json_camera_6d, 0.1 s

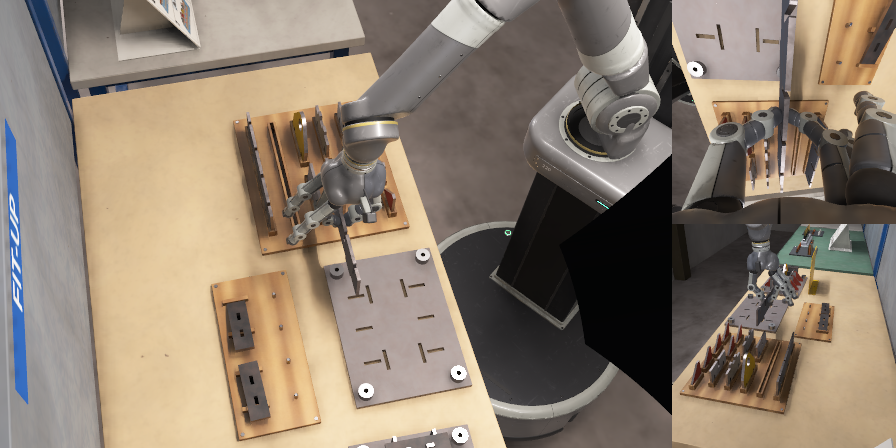R 11 -11 1570, -15 54 83, -96 10 -25, 0, tips 0 -13 175, 30 99 175, 0 10 177, -30 95 176. Base. Camera 1477, 3 -53 -85
{"arm": {"position": [0.011, -0.011, 1.570], "rotation": [0.219, 0.834, -0.506, -0.964, 0.104, -0.247], "gripper": 0.000, "thumb": [0.000, -0.013, 0.175], "index": [0.030, 0.099, 0.175], "middle": [0.000, 0.010, 0.177], "ring": [-0.030, 0.095, 0.176]}, "base": [0.000, 0.000, 0.000]}

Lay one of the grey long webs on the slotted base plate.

{"arm": {"position": [0.040, 0.045, 1.552], "rotation": [0.221, 0.830, -0.512, -0.963, 0.104, -0.247], "gripper": 0.000, "thumb": [0.000, 0.010, 0.163], "index": [0.030, 0.099, 0.175], "middle": [0.000, -0.026, 0.156], "ring": [-0.030, 0.095, 0.176]}, "base": [0.000, 0.000, 0.000]}
